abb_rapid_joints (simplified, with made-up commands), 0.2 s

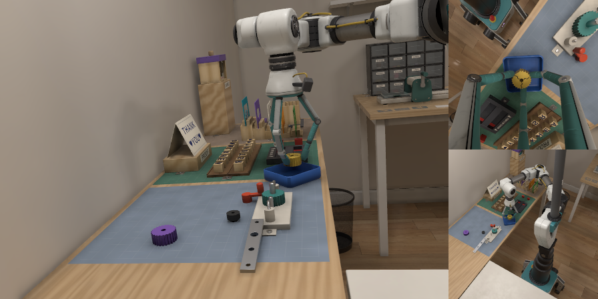R joints 97 45 -87 120 -89 93 -116, 417 -106 55, 0 0 -100, 98 19 0, 36, tips 0 -29 199, 19 11 200, -19 12 199. Torso joints 248. Camera 339 811 311, 24 -94 -23, -97 -22 -12
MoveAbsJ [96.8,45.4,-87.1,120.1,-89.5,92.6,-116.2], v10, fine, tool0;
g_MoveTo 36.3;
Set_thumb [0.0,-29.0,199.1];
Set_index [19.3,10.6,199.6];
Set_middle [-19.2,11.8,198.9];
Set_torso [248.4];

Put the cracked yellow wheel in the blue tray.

MoveAbsJ [94.6,45.2,-88.4,120.0,-92.3,90.8,-116.1], v100, fine, tool0;
g_MoveTo 21.3;
Set_thumb [0.0,-16.8,196.2];
Set_index [6.8,-0.7,194.6];
Set_middle [-7.6,3.2,194.9];
